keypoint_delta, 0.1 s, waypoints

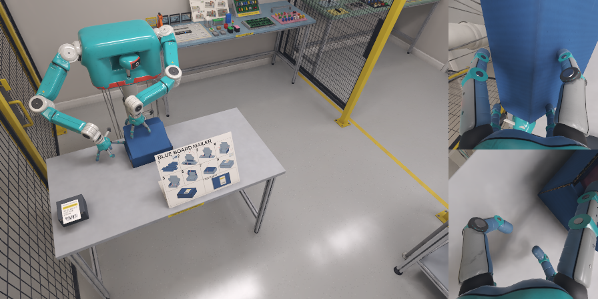R -589 1300 1142, 31 94 15, 46 -1 -89, 46, tips 0 -30 111, 100 0 105, 0 30 111, -96 0 108. L -433 1155 1211, -11 97 22, 95 17 -27, 126, tips 0 72 123, 73 0 124, 0 -72 124, -72 0 123. Base. Camera 2185, 4 74 68, 100 -5 0

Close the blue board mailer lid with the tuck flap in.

R500500501498502498498502498t500499499i500500497m500500500r500500500 L502507497503500493502505495t500499500i500500500m500500500r502500500 B500500500
